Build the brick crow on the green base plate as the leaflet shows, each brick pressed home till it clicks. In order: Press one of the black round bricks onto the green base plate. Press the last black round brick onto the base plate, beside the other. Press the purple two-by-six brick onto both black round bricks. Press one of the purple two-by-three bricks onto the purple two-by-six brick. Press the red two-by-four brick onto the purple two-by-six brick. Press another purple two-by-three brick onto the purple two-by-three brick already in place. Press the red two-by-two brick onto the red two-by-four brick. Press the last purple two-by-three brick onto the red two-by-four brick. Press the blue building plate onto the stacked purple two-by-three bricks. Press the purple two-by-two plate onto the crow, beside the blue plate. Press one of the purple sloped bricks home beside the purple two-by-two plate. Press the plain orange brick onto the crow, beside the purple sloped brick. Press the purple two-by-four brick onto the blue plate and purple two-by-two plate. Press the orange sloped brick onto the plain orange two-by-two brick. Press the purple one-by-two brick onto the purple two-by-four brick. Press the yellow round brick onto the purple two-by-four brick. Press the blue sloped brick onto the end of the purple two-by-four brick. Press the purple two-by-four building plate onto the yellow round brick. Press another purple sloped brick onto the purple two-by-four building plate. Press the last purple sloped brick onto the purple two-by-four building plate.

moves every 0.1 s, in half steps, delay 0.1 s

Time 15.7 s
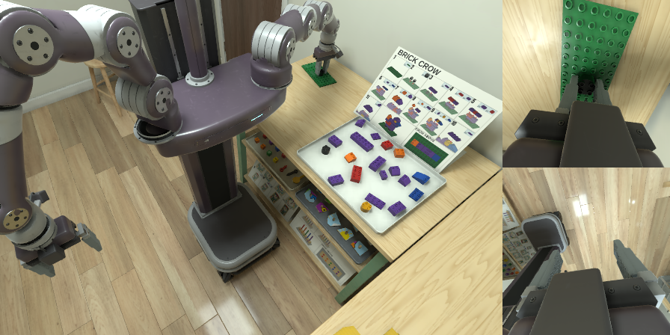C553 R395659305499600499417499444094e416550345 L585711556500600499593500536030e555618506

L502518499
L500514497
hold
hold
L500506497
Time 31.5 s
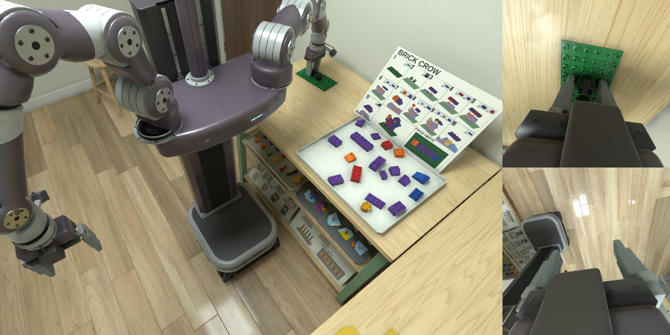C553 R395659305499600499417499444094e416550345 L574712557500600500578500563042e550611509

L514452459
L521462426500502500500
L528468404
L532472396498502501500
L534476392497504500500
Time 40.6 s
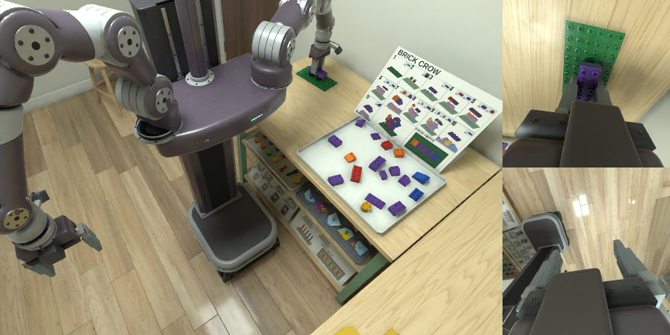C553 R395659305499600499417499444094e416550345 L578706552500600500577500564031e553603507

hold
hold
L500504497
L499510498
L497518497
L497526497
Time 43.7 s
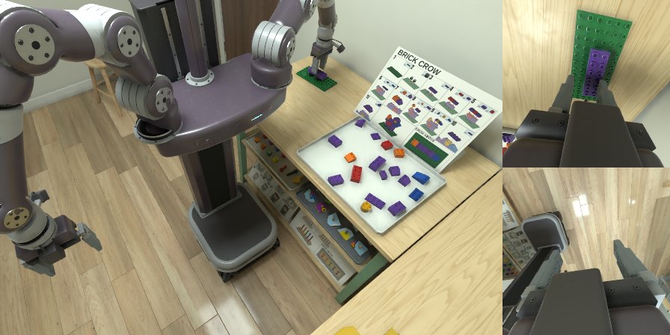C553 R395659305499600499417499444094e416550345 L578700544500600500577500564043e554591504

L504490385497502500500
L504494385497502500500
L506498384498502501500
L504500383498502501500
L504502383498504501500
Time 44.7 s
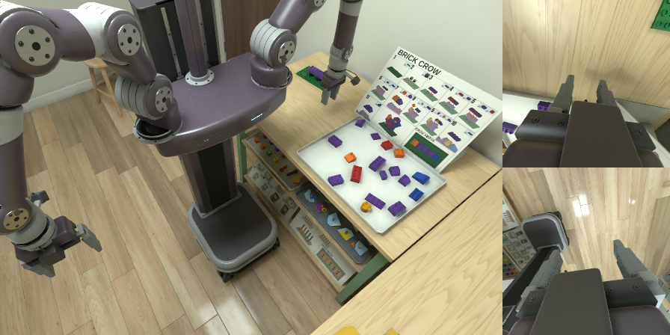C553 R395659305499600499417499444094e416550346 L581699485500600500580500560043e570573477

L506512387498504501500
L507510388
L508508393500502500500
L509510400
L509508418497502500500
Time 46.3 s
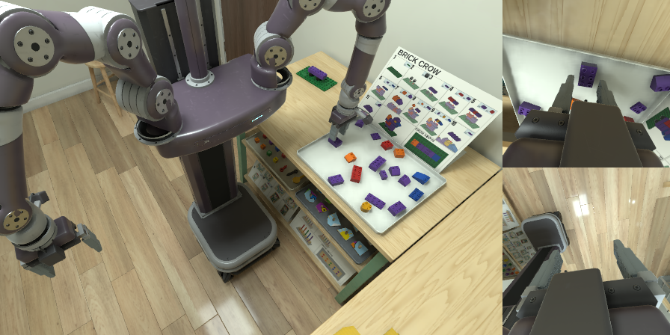C553 R395659305499600500417499444094e416550345 L582704441500600500582500558043e573578441

hold
hold
L498512501
L498528501
L500534503
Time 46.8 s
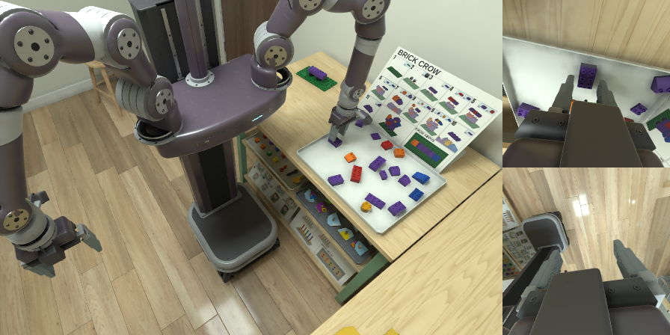C553 R395659305499600500417499444094e416550345 L582706442500600500582500558043e573579441

L501532502
L500526500
L498518501
L498510501
hold
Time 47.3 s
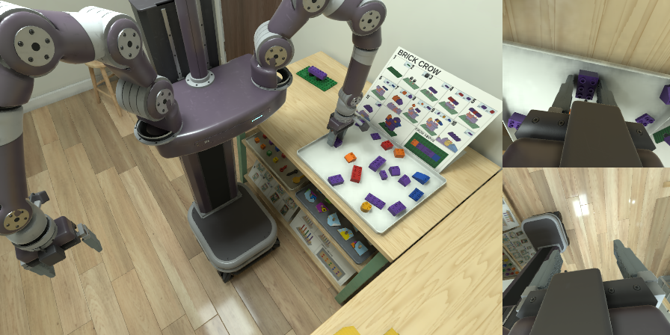C553 R395659305499600500417499444094e416550345 L582713442500600500582501558043e573587442

hold
hold
L500498500500500500460
L500498500500500500460
L498498501500500500460
L498500501500500500490
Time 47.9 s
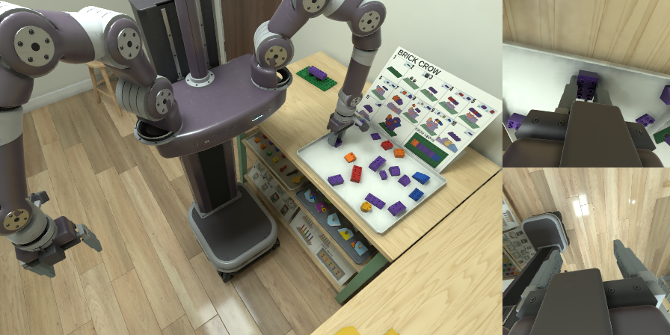C553 R395659305499600500417499444094e416550345 L582713442500600500582500558031e573587442

L500500500500500500490
L500500500500500500490
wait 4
L498476501
L501456507
L500448534
L498454562500498500500
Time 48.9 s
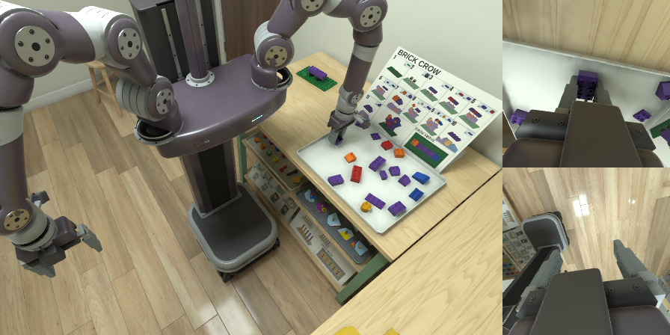C553 R395659305499600500417499444094e416550345 L583709442500600500582500558031e573583442

L499466588
L495478602501498502500
L496486609501498502500
L495488607501496502500
L496486609
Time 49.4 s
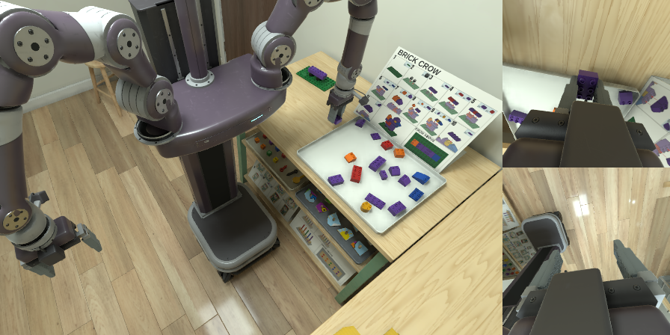C553 R395659305499600500417499444094e416550345 L583700464500600499581500559031e571575460

L497484610
L499486612502498499500
L499488612503496500500
L499490612
L499492612501498502500
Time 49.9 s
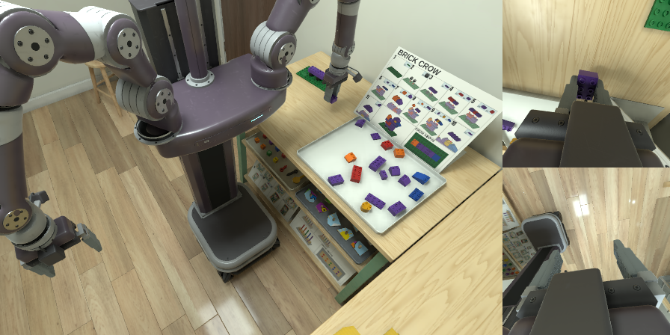C553 R395659305499600500417499444094e416550345 L583697493500600499579500561031e564575478

L497496610501498502500
L497498610
L499500609502498499500
L499502609502496499500
L499506606
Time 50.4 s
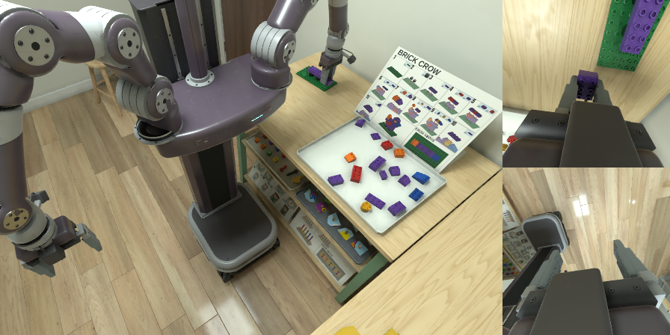C553 R395659305499600499417499444094e416550345 L583696522500600499578501562031e558582492

Re501500502 L498508602503498500500e493546551
L498510581503498500500
L500512558
L499508530
L499502508
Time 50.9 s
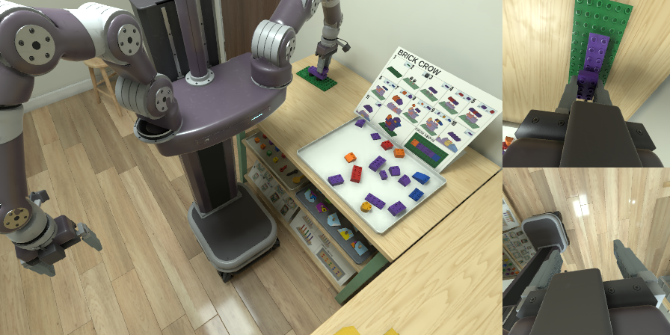C553 R395659305499600499417499444094e416550345 L583699545500600499577501564031e556594503

L500500500
hold
hold
hold
hold
L500498497
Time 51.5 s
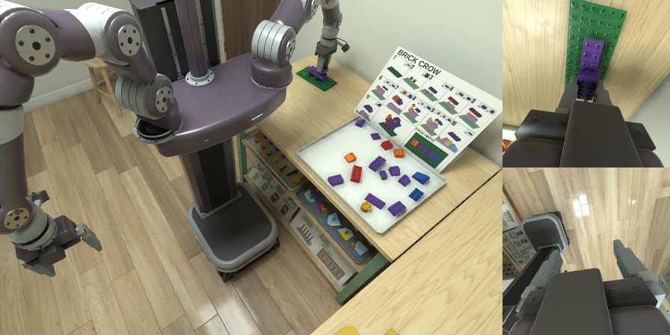C553 R395659305499600499417499444094e416550346 L583700546500600500577500564031e556595503

hold
hold
L500498497
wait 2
L499504498
L500510497
L500512497
L502510499
hold
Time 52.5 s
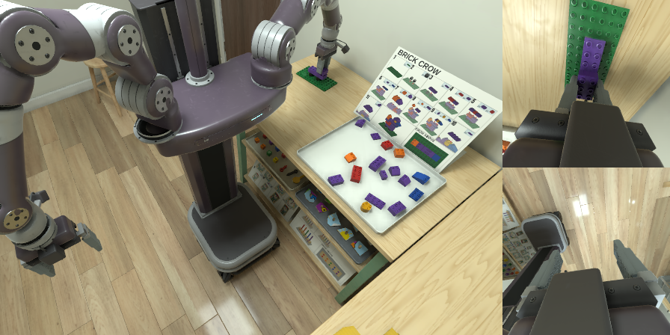C553 R395659305499600499417499444094e416550346 L583702546500600500577500564031e556597503

hold
L499500498
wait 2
L499504498
L499510498
L499516498
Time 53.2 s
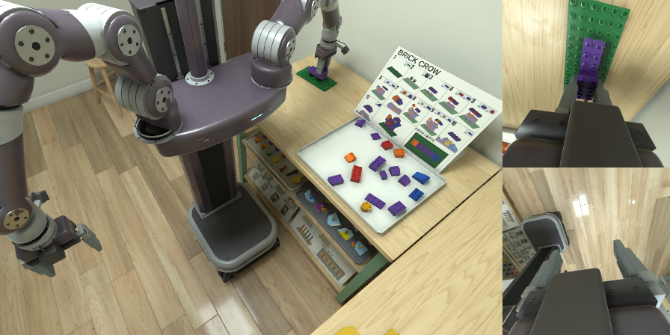C553 R395659305499600499417499444094e416550346 L583702546500600500577500564031e556597504

L499522498
hold
hold
L499508498
L499500498
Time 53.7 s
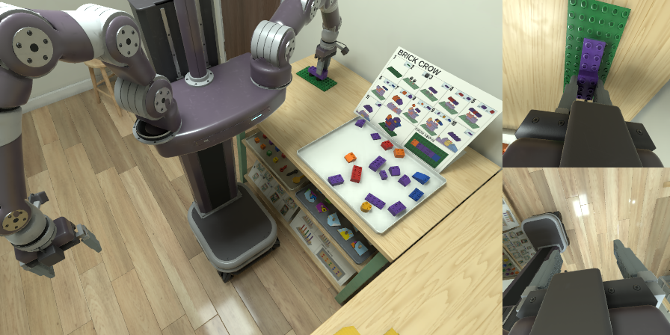C553 R395659305499600500417499444094e416550345 L583703546500600500577500564031e556599504

L499498498
hold
hold
L500498497498500501512
hold
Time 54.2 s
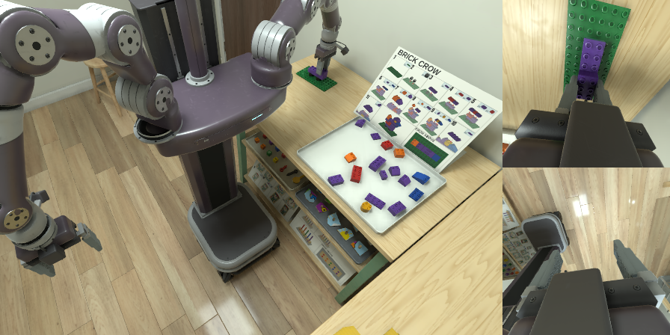C553 R395659305499600499417499444094e416550346 L583703546500600500577500564031e556598504

hold
hold
hold
hold
L499474498
L501454492502502499500
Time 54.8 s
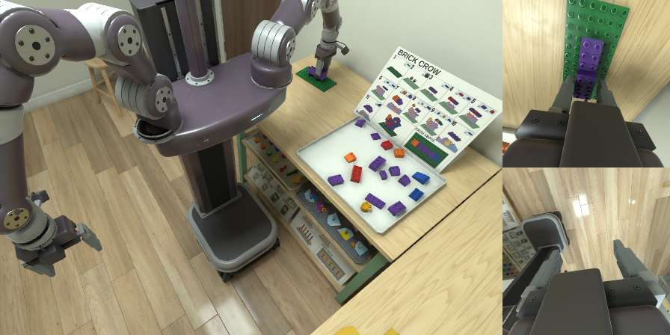C553 R395659305499600499417499444094e416550346 L583703546499600499577501564043e556598504

L503452461502508499500
L505466427500514500500
L507480401498520501500
L510494389498522501500
L509500384498524501500
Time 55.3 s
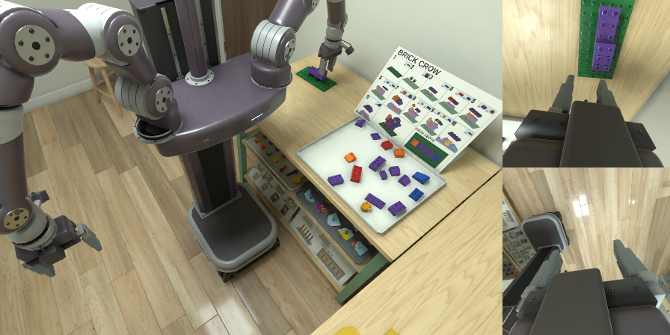C553 R395659305499600499417499444094e416550346 L584694533500600500583500556043e558583497

L509502384498524501500
L507502383497524500500
L507502383497524500500
L509502384499522498500
L510502383500522500500
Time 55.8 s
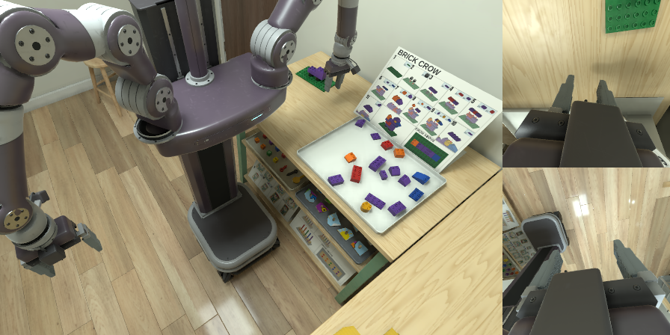C553 R395659305499600499417499444094e416550346 L586695500500600500593500535043e565574483

L510504383498524501500
L510504383497524500500
L509506384497524500500
L507508386497524500500
L509510384500524500500
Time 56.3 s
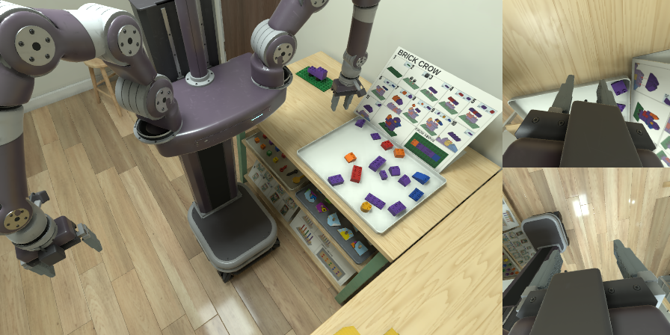C553 R395659305499600499417499444094e416550346 L589696470500600500599500515043e573571465

L509512384500522500500
L509512384497522500500
L507512386497524500500
L510512386500524500500
L513512386500524500500
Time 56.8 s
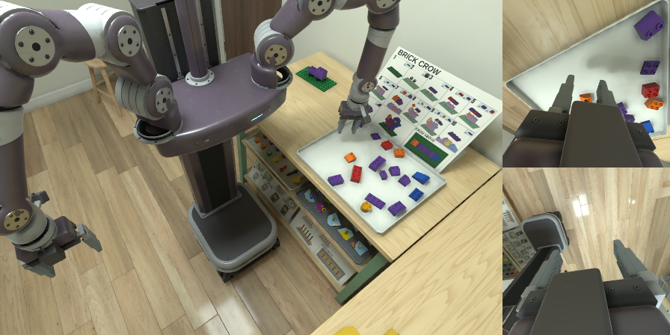C553 R395659305499600499417499444094e416550346 L591699439500600500600500494043e580573442

L513512386500524500500
L511512387499522498500
L510510389499522498500
L506510394498522501500
L507508413497518500500
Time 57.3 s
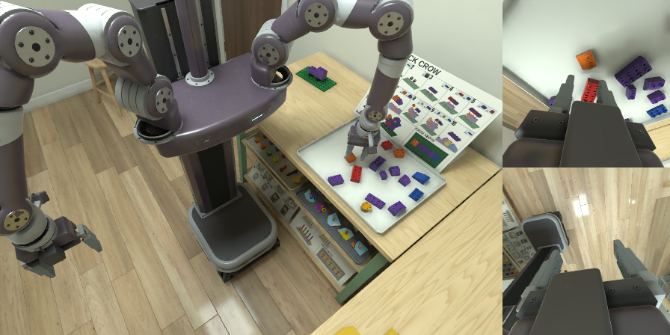C553 R395659305499600500417499444094e416550346 L593702413500600501597500475043e579577417

L506506437497512500500
L504504465
L501502486499502498500
L500500497
hold
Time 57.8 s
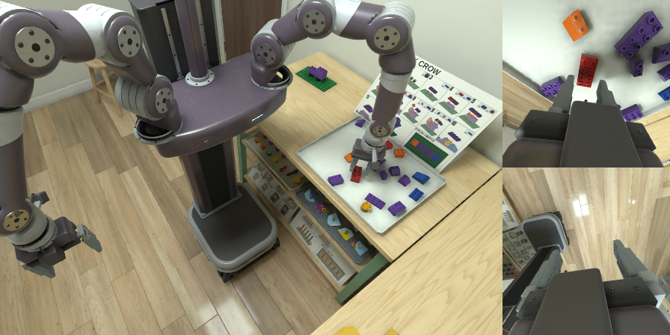C553 R395659305499600500417499444094e416550346 L594704398500600500594500466043e577580407

hold
hold
hold
L500498503
L500498506
hold
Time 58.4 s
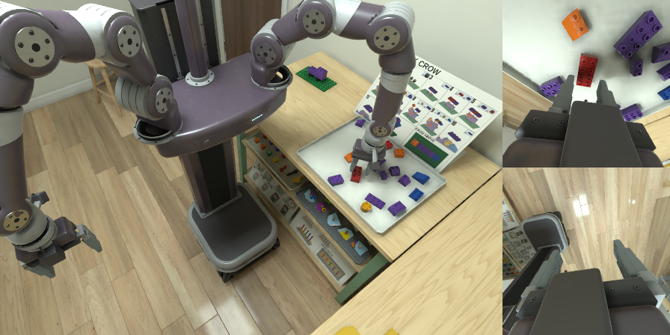C553 R395659305499600500417499444094e416550346 L594704398500600500594500466043e577580407

hold
hold
L497514503500502500500
L495528504
L498534504
L500532503
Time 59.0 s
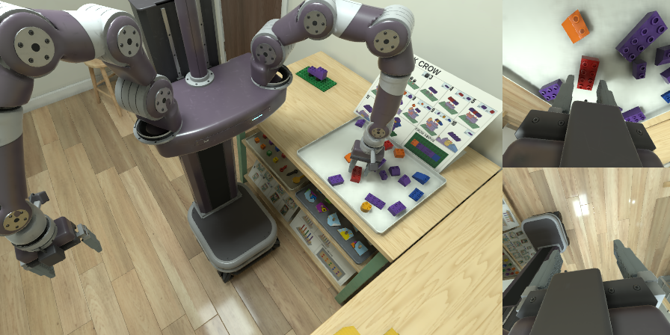C553 R395659305499600500417499444094e416550346 L594707399500600500594500465043e578582407

L498526501
L497520503
hold
L498502501
hold
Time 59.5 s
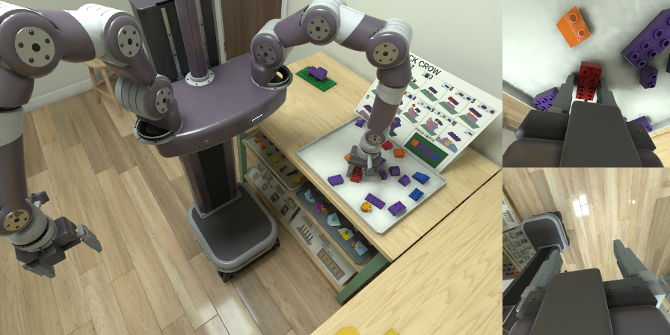C553 R395659305499600500417499444094e416550346 L594713399500600500594500465043e579588406

hold
L500498503500500500460
L500498503500500500460
L498500501500500500469
hold
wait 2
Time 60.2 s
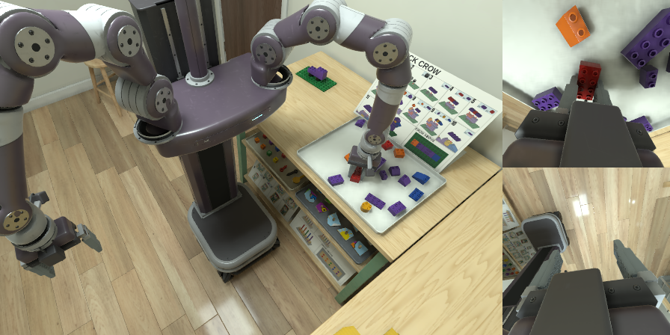C553 R395659305499600500417499444094e416550346 L594713399500600500594500465031e579588406

L500476503
L499454508
L494446536498494501500
L491454569498486501500
L489466594500482500500
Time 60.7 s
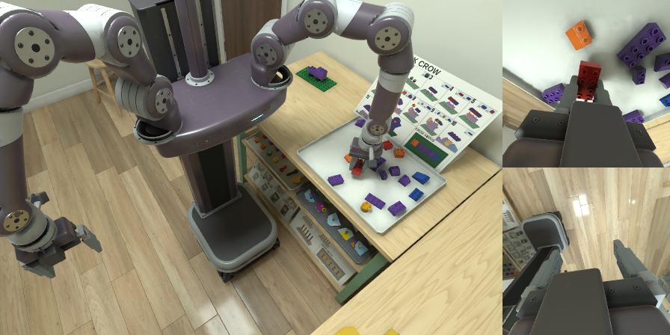C553 R395659305499600500417499444094e416550346 L593705404500600499595500468031e578581409

L485478608501480502500
L484484614501478502500
L486484615501478502500e499484594
Re503502503 L484484614501478502500e482486595
L482486614501478502500e480488594
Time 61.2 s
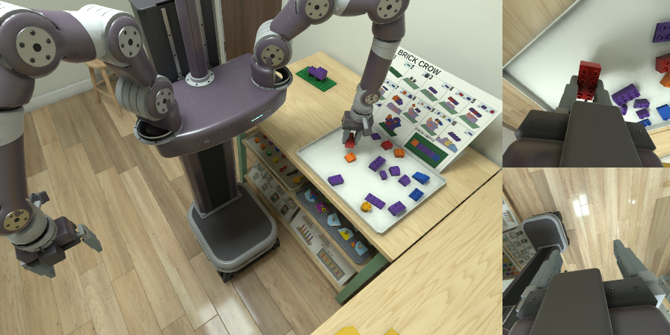C553 R395659305499600500417499444094e416550346 L590699432500600500599500486031e579574431

L484484614500478500500e483488594
L486484615500478500500e479488592
L487486614500478500500e474490589
L484486614501478502500e472492584
L486486615503478500500e470494581
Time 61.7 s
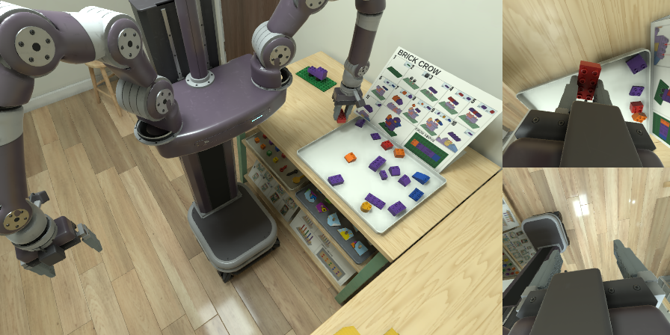C553 R395659305499600500417499444094e416550346 L587695461500600499600500506031e574570455

L483488615503478500500e466496577
L486488615501478502500
L486490615501478502500
L486490615503478500500
L486492615503478500500
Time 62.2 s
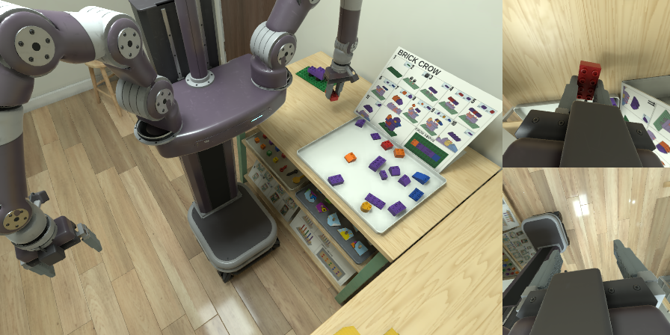C553 R395659305499600500417499444094e416550346 L583693488500600499597500524031e565570475

L484494614501478502500
L486496615501478502500
L486498615503480500500
L486500615503480500500
L486502615503478500500
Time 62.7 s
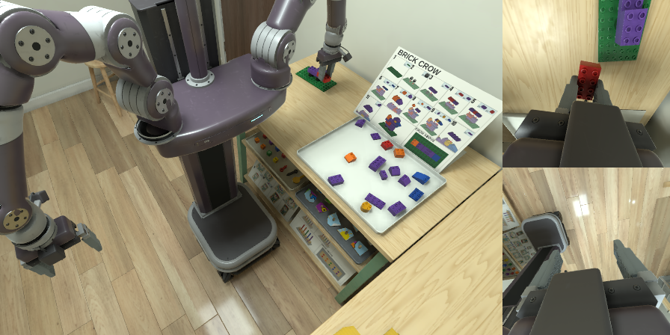C553 R395659305499600499417499444094e416550346 L580692521500600499590500544031e557575491

L484504614503478500500
L485506611503478500500
L487508604503480500500
L490510583503484500500
L491510560503488500500
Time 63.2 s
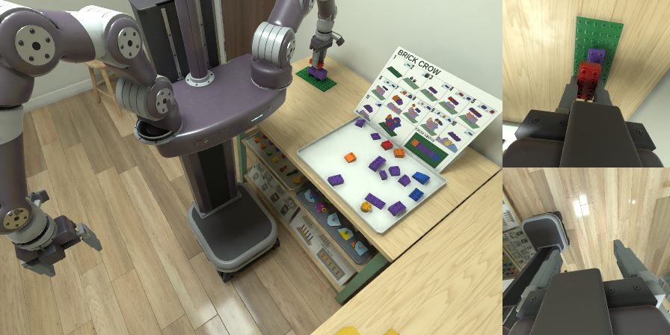C553 R395659305499600499417499444094e416550346 L576693549500600499580501560031e551589503

L496506532
L499502511
hold
hold
hold
hold
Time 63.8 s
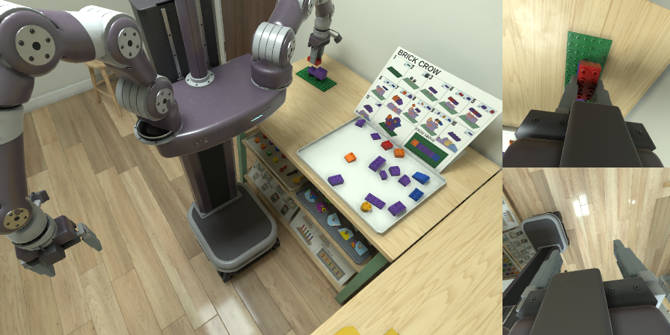C553 R395659305499600499417499444094e416550346 L575695556500600500577500563031e550595506

hold
L500498497
L500498494
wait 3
L497506500
L495514497
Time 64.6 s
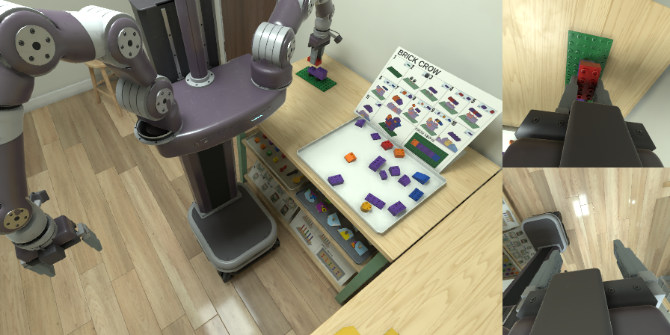C553 R395659305499600499417499444094e416550346 L576695555500600500577500563031e550595506

L495520497
L497524497
L499520496
L502516496
L502512496
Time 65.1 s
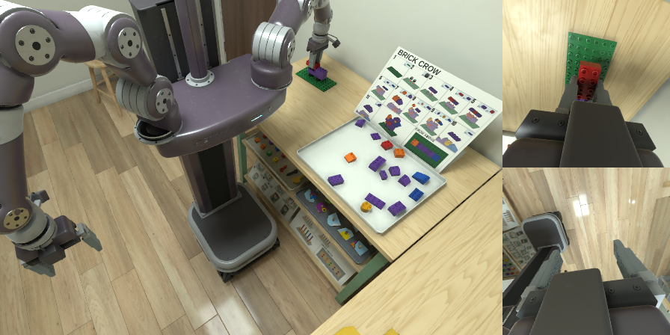C553 R395659305499600499417499444094e416550346 L575700555500600500577500563031e550599507

L502510499
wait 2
L500500497
hold
L500502497
L500506497
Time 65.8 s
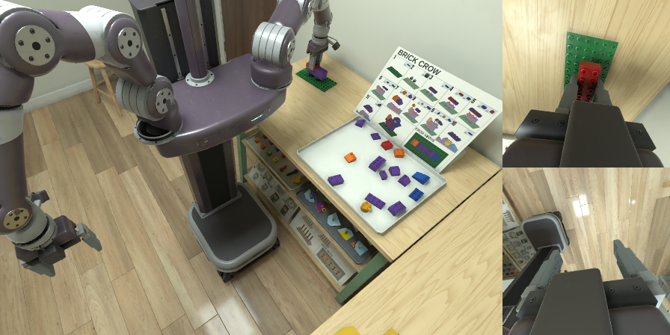C553 R395659305499600499417499444094e416550346 L575702555500600500577500563031e550601507

L499512498
L499518498
L500522497
hold
hold
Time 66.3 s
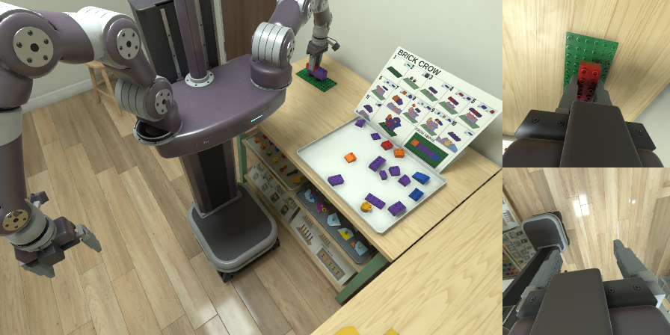C553 R395659305499600500417499444094e416550346 L575703555500600500577500563031e550602507

L502508499
L502500499
L502498499
hold
hold
hold
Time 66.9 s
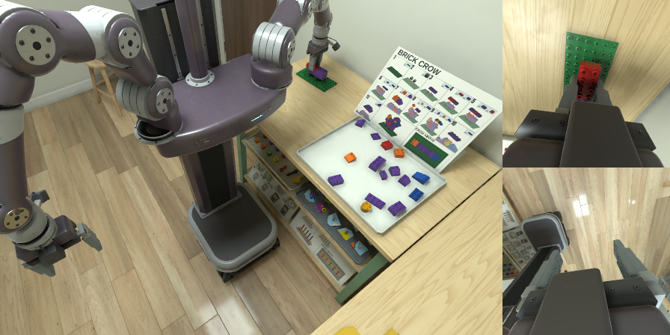C553 R395659305499600499417499444094e416550346 L575703555500600500577500563031e550602507

L499498498498500501512
hold
hold
hold
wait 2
L500476494502502499517
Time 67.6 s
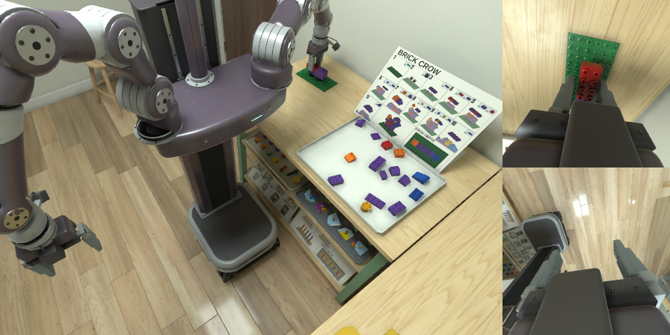C553 R395659305499600499417499444094e416550346 L575703555499600500577501563043e550602507

L502456487
L512454458
L518466426
L524478403498502501500
L527488390
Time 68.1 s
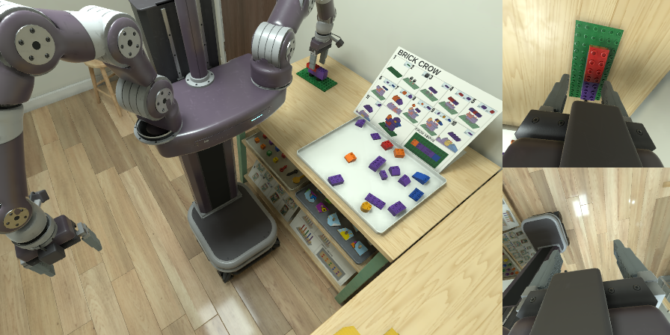C553 R395659305499600499417499444094e416550346 L577695547500600501578499563060e552590503

L527494387497502500500
L527496387499502498500
L527500387500502500500
L528502386498504501500
L528502386
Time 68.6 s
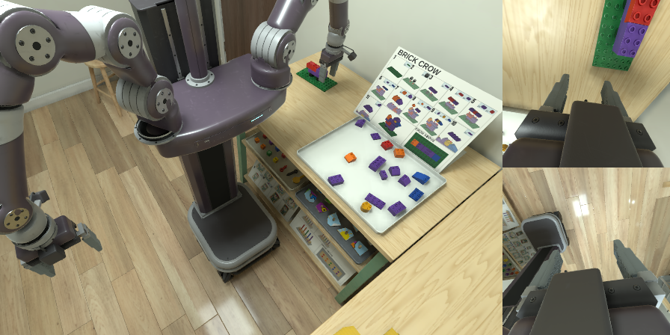C553 R395659305499600499417499444094e416550346 L584694518500600501579499561060e560577490

L527502387497502500500
L527502387
L528502389499502498500
L528502389
L527504387497502500500
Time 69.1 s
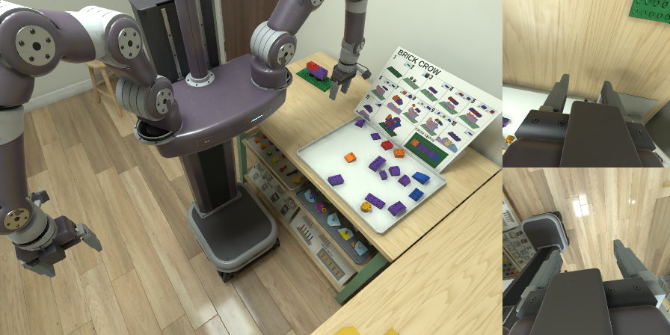C553 R395659305499600499417499444094e416550346 L591694489500600501580500559060e569573474

L527504387497504500500
L528504389
L528504389
L528506389497502500500
L528508389
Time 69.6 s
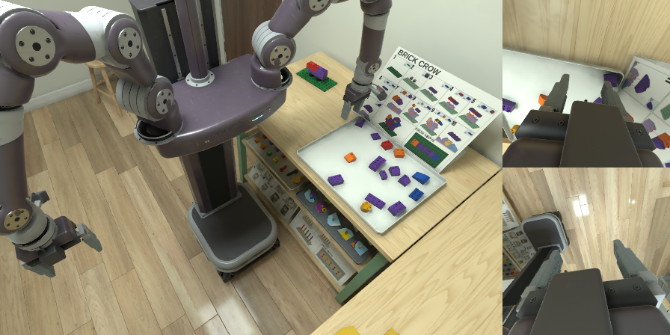C553 R395659305499600499417499444094e416550346 L598695459500600500582500558060e576572454

L528508389499502498500
L528510389500504500500
L528510389
L528510389497502500500
L528508391
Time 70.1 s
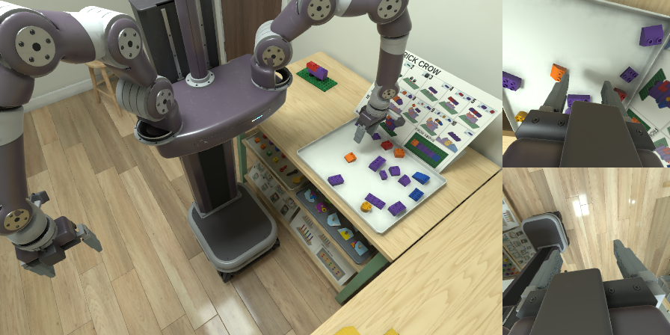C553 R395659305499600499417499444094e416550346 L605698433499600501583500555060e581576432

L528508391499502498500
L528510389499504498500
L528510389
L528510389497502500500
L528508389
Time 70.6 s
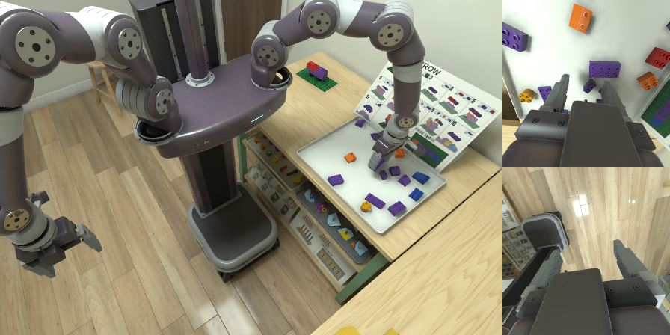C553 R395659305499600500417499444094e416550346 L612701401500600501584500554060e581583413

L528508391499502498500
L528508394
L526508398497502500500
L520508416497502500500
L516506439
